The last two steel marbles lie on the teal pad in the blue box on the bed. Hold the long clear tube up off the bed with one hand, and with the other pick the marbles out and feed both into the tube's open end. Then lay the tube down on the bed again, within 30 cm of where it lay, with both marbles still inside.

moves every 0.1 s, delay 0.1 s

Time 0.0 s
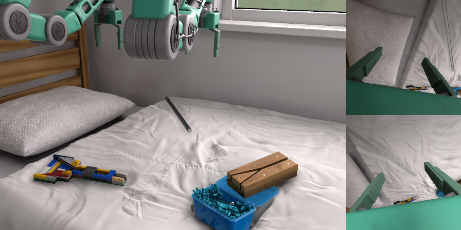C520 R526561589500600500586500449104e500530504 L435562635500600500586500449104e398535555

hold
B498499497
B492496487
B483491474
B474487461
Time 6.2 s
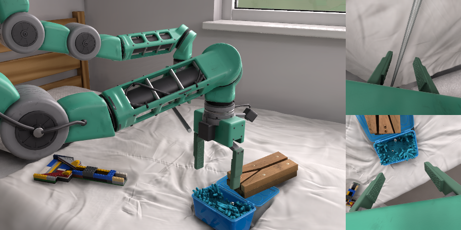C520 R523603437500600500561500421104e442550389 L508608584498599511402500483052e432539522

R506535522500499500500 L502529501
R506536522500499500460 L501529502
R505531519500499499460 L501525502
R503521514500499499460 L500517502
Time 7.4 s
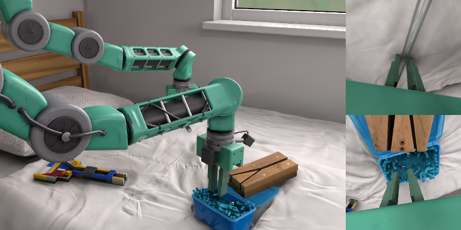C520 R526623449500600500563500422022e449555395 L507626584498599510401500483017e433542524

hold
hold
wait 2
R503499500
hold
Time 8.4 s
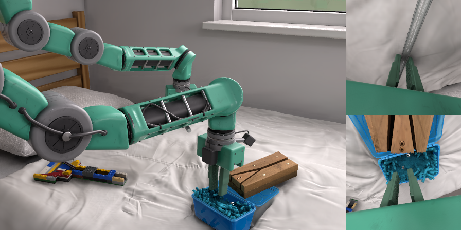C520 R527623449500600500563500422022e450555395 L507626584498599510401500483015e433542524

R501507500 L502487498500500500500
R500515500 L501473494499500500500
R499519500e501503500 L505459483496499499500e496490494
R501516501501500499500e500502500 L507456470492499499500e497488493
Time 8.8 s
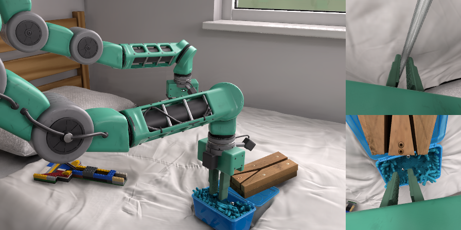C520 R527626449499600499563500422022e450555395 L508619583499600510401500483015e433542523

R500515500e499504499 L510455460489499498500e497489492
R500515499e498505499 L510458455487499498500e498490492
R500510500e500505500 L510459453486499498500e499489493
R500506500500500500478 L511457453487499498500
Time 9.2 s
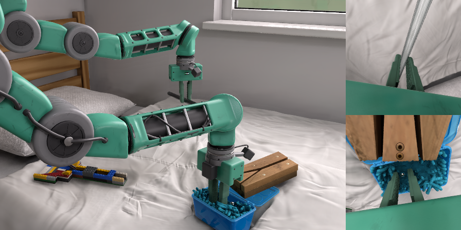C520 R527632449500600500563500422022e450557395 L512602567502600495402501482015e431538520

L511457453487499498500
R499503500 L511457452486499498500
R500502500 L510458453486499498500
L511457454487499498500
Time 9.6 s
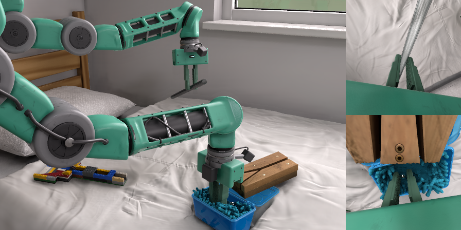C520 R527634449500600500563500422014e450557396 L516585548505597478402501480015e431534517

L510458455487499498500
L509462458488499498500
L507471469491499498500
L505480480494500499500
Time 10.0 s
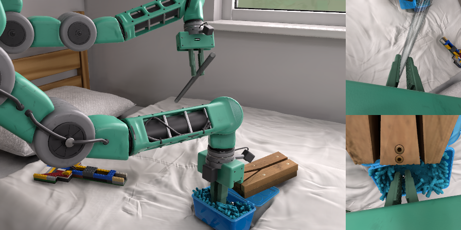C520 R527634449500600500563500422010e450557396 L520569531509592463402500478015e431530514

L502490490
hold
hold
hold
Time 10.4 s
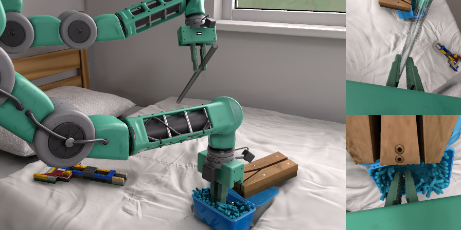C520 R527634449500600500563500422010e450557396 L521565527509591459402500478015e432529514

L500500500
hold
hold
R498501501
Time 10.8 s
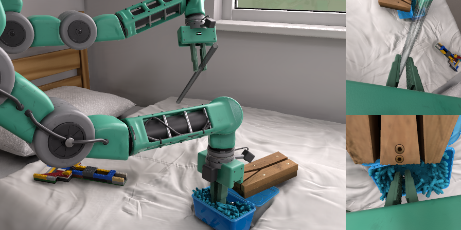C520 R527634449500600500563500422010e450557396 L521565527509591459402500478015e432529514

hold
hold
R499501500
hold
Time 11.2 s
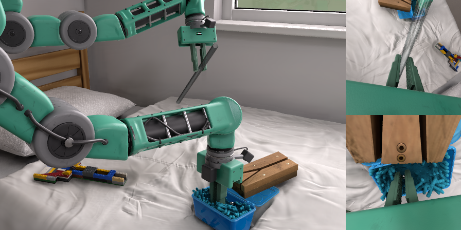C520 R527634449500600500563500422010e450557396 L521565527509591459402500478015e432529514

hold
R499487500
R499471500
R501454501
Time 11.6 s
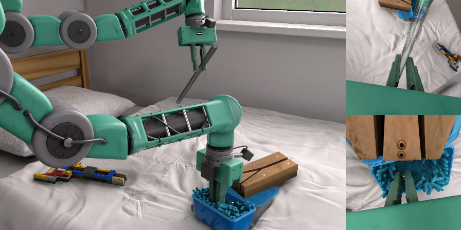C520 R527631449500600500563500422010e449557395 L521565527509591459402500478015e432529514

R501446501
R501441506501502501500
R501441511503504502500
R502442518506506503500
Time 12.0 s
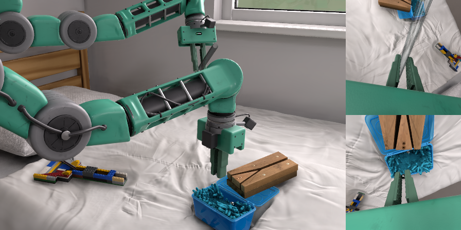C520 R527609450500600502562501421010e449554395 L521565527509591459402500478015e432529514

R503444524507508504500
R503444527508510505500
R503445529509510505500
R503444528509510505500
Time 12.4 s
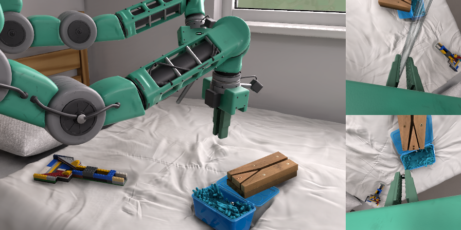C520 R528584461495599514550514415010e456547400 L521565527509591459402500478015e432529514

R503445528509510505500
R503445528509510504500
R503446528509510504500
R503445528509510504500
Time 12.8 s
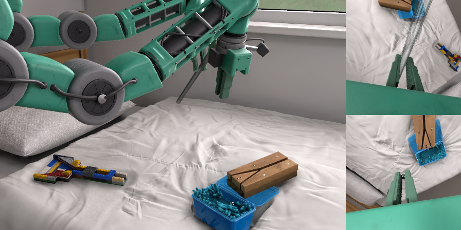C520 R529565471493597525538526411010e462542404 L521565527509591459402500478015e432529514

R504445529509510505500
R502448532508509504500
R500453536508508504500
R497465538506506503500
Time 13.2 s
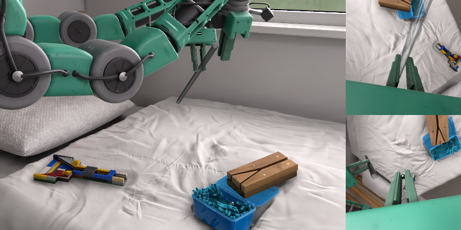C520 R530543483491593537525538411010e470534411 L521565527509591459402500478015e432529514

R495480535
R495492525
R497497514501501499500
R499499505
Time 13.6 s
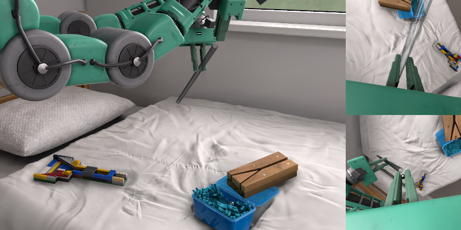C520 R528536496491591541520542411010e474530419 L521565527509591459402500478015e432529514

hold
hold
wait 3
R499506504
R498512508500499501500
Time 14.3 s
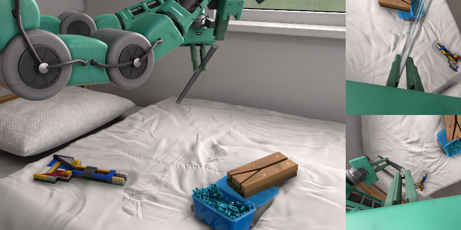C520 R528536496492591541520542411010e474530419 L521565527509591459402500478015e432529514

R497513509
R499509506
R499505503
R499503501500500500512
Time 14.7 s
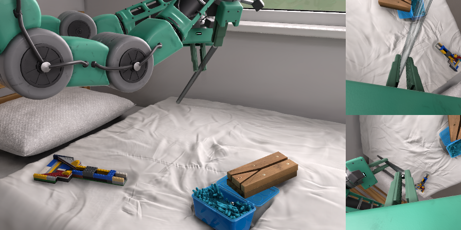C520 R528540499490591541520542412010e474532420 L521565527509591459402500478015e432529514

hold
hold
hold
hold
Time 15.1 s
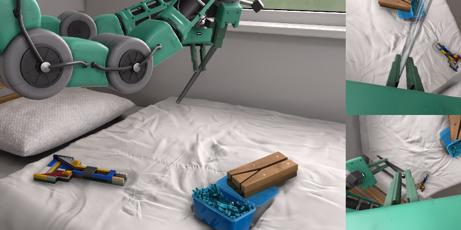C520 R527541499490591541520542412016e473533420 L521565527509591459402500478015e432529514

hold
hold
hold
R503497487
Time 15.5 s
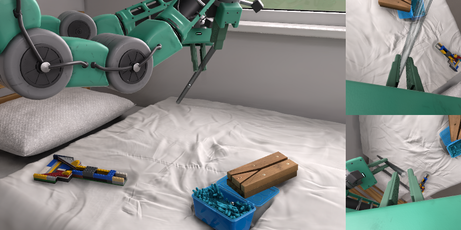C520 R527541499490591541520542412022e473533420 L521565527509591459402500478015e432529514

R506496474
R508506461497497498500
R508521457494494497500
R506538458492491496500
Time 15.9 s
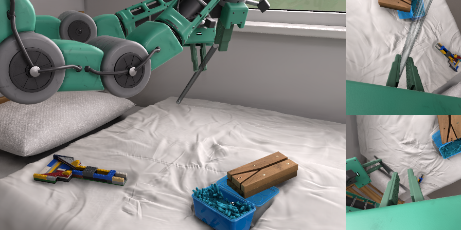C520 R530541488491592539523540411022e473534415 L521565527509591459402500478015e432529514

R505547463491490496500
R504553466490489496500
R504552467490489496500
R504551467490489495500
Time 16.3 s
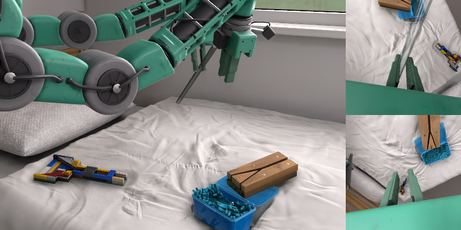C520 R532563472492597525539526412022e466540407 L521565527509591459402500478015e432529514

R504551467490489495500e485514487
R504551467490489495500e485514487
R504552467490490495500e485513488
R504552469491490495500
